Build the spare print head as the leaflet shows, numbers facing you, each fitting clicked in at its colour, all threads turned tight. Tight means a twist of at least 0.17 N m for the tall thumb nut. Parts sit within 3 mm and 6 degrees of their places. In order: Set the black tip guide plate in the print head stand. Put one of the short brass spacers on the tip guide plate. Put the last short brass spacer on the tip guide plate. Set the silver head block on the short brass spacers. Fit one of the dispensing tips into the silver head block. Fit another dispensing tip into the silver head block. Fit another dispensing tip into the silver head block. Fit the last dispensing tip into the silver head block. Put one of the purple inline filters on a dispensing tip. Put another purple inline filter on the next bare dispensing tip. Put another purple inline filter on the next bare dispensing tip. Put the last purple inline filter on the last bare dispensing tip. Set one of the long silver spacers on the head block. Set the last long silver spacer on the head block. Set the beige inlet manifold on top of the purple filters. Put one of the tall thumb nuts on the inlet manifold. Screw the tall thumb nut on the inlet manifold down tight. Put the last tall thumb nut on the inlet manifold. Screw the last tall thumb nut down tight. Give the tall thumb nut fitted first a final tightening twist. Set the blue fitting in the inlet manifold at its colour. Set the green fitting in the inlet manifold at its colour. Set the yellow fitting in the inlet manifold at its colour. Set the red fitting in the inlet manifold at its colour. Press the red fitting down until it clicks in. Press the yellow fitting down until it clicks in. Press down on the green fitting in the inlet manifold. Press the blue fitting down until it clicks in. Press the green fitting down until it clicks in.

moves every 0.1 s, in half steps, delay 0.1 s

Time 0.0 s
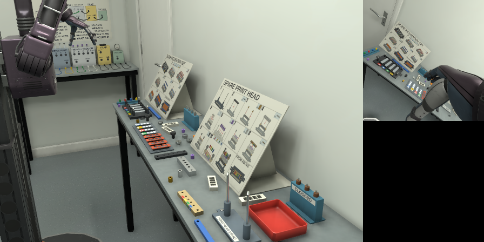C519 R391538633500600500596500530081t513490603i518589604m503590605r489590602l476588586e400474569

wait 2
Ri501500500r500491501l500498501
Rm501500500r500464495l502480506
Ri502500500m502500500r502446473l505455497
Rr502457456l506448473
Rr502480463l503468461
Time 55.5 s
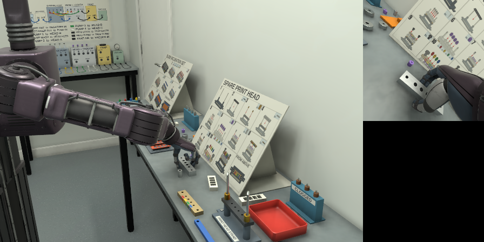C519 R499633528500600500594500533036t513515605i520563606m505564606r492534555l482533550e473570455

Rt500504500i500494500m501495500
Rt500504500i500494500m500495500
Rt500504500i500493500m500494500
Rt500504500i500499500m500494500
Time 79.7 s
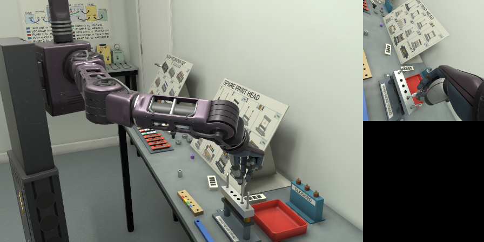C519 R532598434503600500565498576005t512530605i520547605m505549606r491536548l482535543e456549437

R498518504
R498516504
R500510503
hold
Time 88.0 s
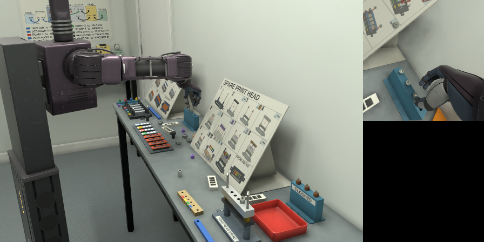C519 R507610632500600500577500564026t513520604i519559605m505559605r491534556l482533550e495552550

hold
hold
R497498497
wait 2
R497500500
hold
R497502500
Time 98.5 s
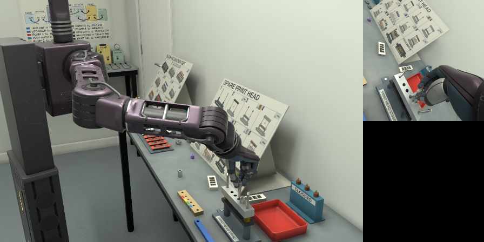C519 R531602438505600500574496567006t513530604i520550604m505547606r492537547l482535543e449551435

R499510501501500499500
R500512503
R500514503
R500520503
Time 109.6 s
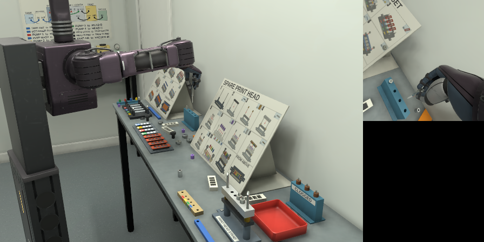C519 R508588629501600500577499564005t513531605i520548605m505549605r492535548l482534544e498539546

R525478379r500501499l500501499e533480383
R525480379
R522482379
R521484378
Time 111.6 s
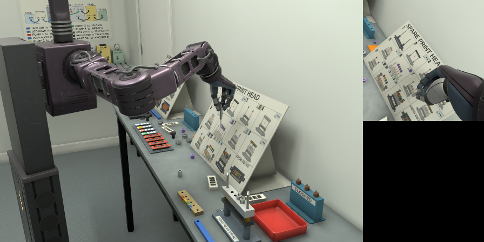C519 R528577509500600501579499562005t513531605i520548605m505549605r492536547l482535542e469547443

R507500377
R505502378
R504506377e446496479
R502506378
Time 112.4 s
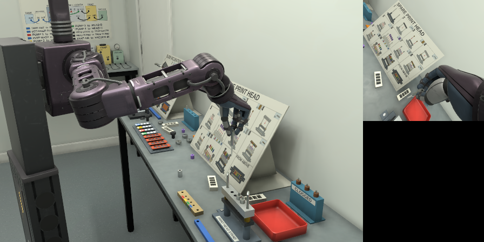C519 R530579461500600501579499561005t513531605i520548605m505549605r492536547l482535542e449550435

R495540415e493500498
R497548443
R497550470499502501500
R498544489
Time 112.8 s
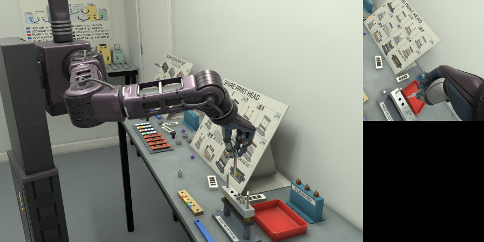C519 R529587443500600501579499561005t513531605i520548605m505549605r492536547l482535542e447550434

R499530499
R498514504
hold
hold
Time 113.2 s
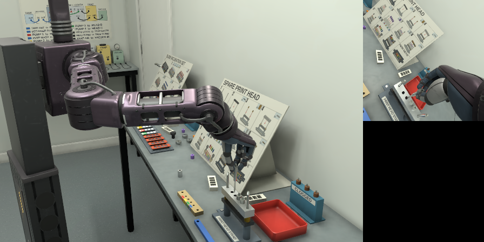C519 R529593441500600500579500561005t513531605i520548605m505549605r492536547l482535542e446551434

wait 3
R501498504
R503498506
hold
hold
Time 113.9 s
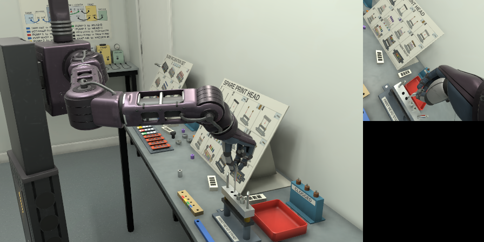C519 R529593442500600500579500561005t513531605i520548605m505549605r492536547l482535542e447551434

hold
R500506503500500497500
R500512503499500496500
R500514503
R500514503
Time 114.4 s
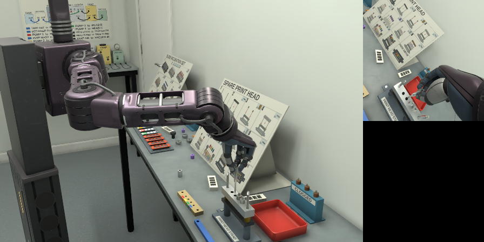C519 R529594442501600500579499561005t513531605i520548605m505549605r492536547l482535542e446551434

R499516501
R499518501
R500518503
R500518503
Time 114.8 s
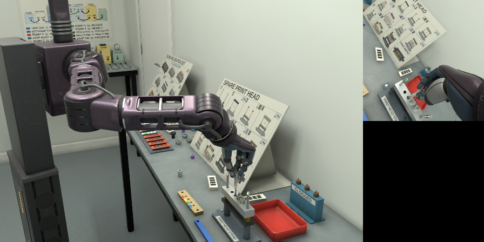C519 R529598442502600500579499561005t513531605i520548605m505549605r492536547l482535542e446552434

R500518503
R500518503
hold
hold
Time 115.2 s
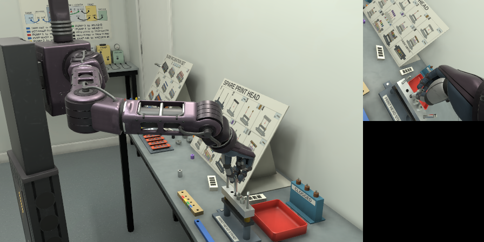C519 R529601442502600500579499561005t513531605i520548605m505549605r492536547l482535542e446553434

hold
R500504503
R500508503501500501500
R501512501
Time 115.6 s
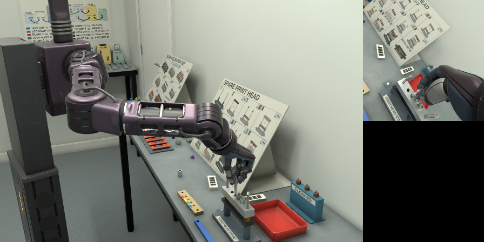C519 R529602442502600500579499561005t513531605i520548605m505549605r492536547l482535542e446553434

R500516503
R500522503
R500528503
R500530503
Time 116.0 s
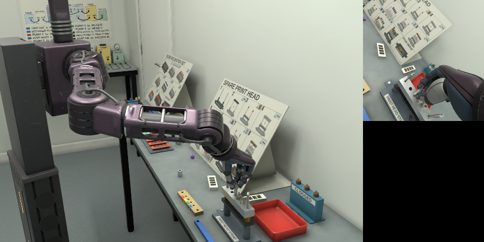C519 R529606442501600501579499561005t513531605i520548605m505549605r492536547l482535542e447554434

R500528503
R500518503
hold
hold
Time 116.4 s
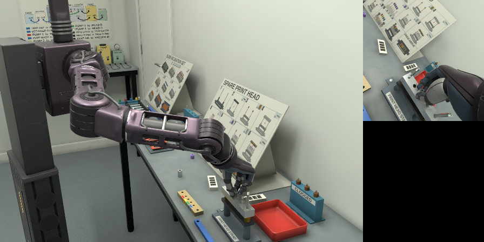C519 R530611442501600501579499561005t513531605i520548605m505549605r492536547l482535542e447555435

hold
Rt500508498i499497499m500496498
Rt500503499i500499499m500498499
Rt500499500i500501500m500501500
Rt500497500i500503500m500503500
Rt500495500i500505500m500505500
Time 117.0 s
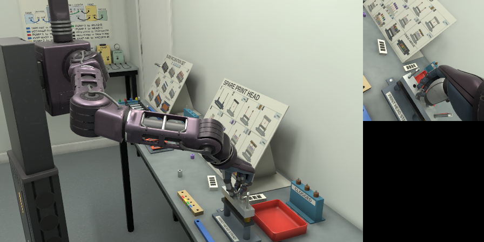C519 R530611442501600501579499561007t513530605i520549605m505550605r492536547l482535542e448555435

Rt500489500i500510500m500510500r500500503l500499503
Rt500488499i500508500m500507500r500499503
Rt500493499r500498506l501498505
Rt500499500r500499504l500499502
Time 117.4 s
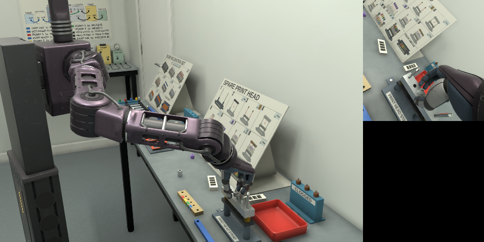C519 R530611442501600501579499561026t513519604i520557605m505558605r492535550l482534545e448555435

Rr500500503
Rr500500502l500500501
Rt500501500
Ri500499500r500500502
Rr500500501l500500501
R500496503l500500501
R500478503l500500501
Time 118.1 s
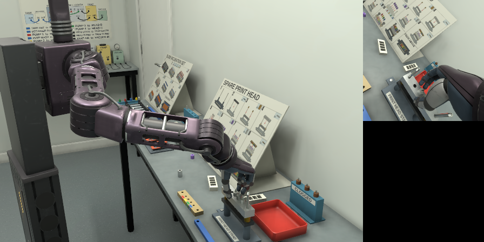C519 R530611442501600501579499561026t513520604i520558605m505559605r492534555l482533548e448555435

R500460503l500500501
R499442501
R498436504
R497442511l501500501
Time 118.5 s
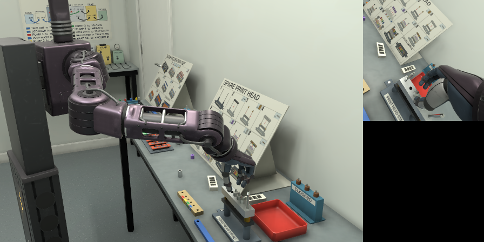C519 R530604442501600501579499561026t513520604i520558605m505559605r492534555l482533549e447553434

R496454522
R494464549500498500500
R491470576e490498498
R487476604500496500500
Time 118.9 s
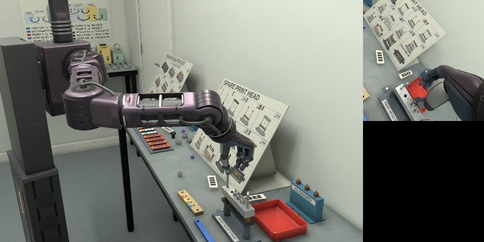C519 R529595446501600500579499561026t513520604i520558605m505559605r492534555l482533550e445551434

R486480618500496500500
R485488625500494500500
R485490625500494500500
R483494627500492500500
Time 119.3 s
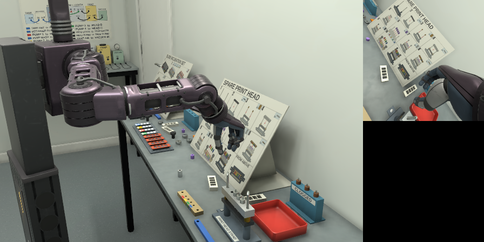C519 R526591467501600500578499563026t513520604i520558605m505559605r492534555l482533550e445549434

R483496627501494501500e542492510
R485498625503494500500e548498513
R486498627503492500500e561498520
R485500625500492500500e570494526
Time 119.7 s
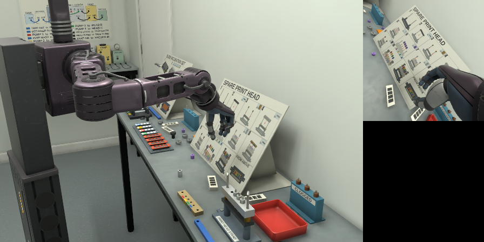C519 R523590491501600500575499566026t513520604i520558605m505559605r492534555l482533550e452547435

R483500627500492500500e578496535
R483502627500492500500
R483502627501492501500
R483504624501492501500
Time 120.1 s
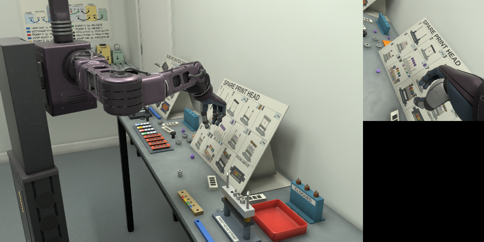C519 R520590515501600500571499570026t513520604i520558605m505559605r492534555l482533550e467546442

R483504624500492500500
R482506625501492499500
R483506627500492500500
R483508627500492500500
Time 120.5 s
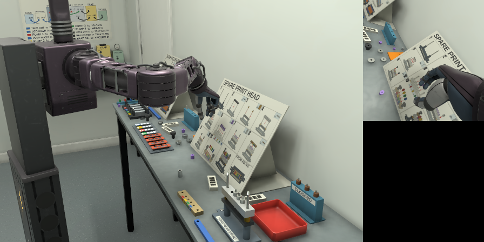C519 R516591538501600500567499574026t513520604i520558605m505559605r492534555l482533550e485545455

R483506624500492500500e573496607
R482508622501492499500e560496610
R482508622501492499500e552496616
R482510622500492500500
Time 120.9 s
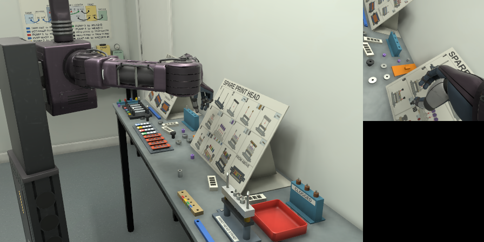C519 R513593563501600500563500578026t513520604i520558605m505559605r492534555l482533550e500545477

R483508624500492500500
R482510625500494500500
R482512622501494499500
R482512622501492499500e503504616
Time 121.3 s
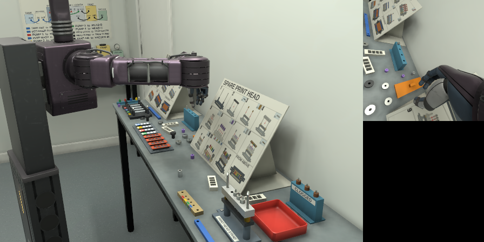C519 R510595586500600499559500581026t513520604i520558605m505559605r492534555l482533550e506546501

R482514622501492499500
R482514622501494499500
R482516622501494499500
R482518620501494499500
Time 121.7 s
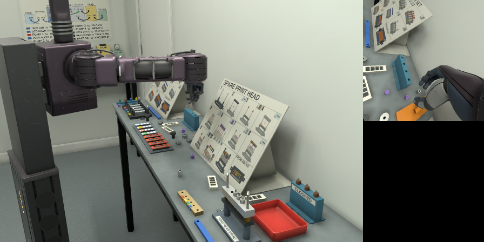C519 R507598610500600500555500583026t513520604i520558605m505559605r492534555l482533550e505548524

R483522618501494499500
R485524614501494499500e450514605
R485526606
R486526589501496499500
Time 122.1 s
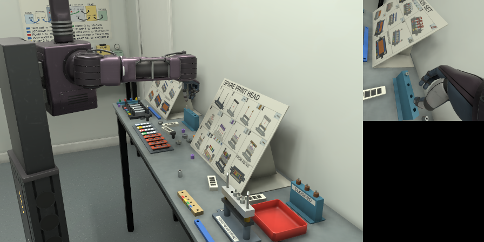C519 R503602633500600500552500585026t513520604i520558605m505559605r492534555l482533550e497551546

R490528569
R495528545
R499526525
R500516508
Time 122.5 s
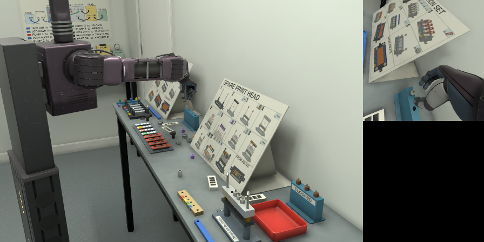C519 R501607648500600500550500586026t513520604i520558605m505559605r492534555l482533550e487555560

hold
hold
hold
hold
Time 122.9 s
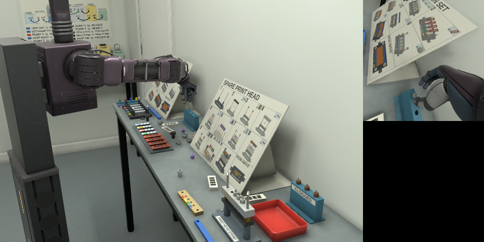C519 R501610649500600500550500586026t513520604i520558605m505559605r492534555l482533550e485557562

hold
R497500497
hold
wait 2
R499516501
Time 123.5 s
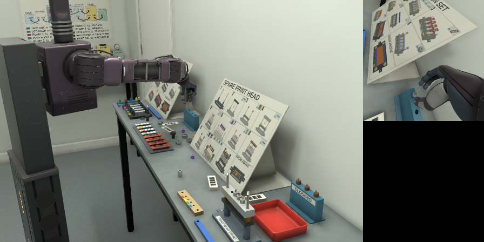C519 R501610649500600500550500586026t513520604i520558605m505559605r492534555l482533550e486557561

R500530500
R497538500499500501500
R497530500
R497518500
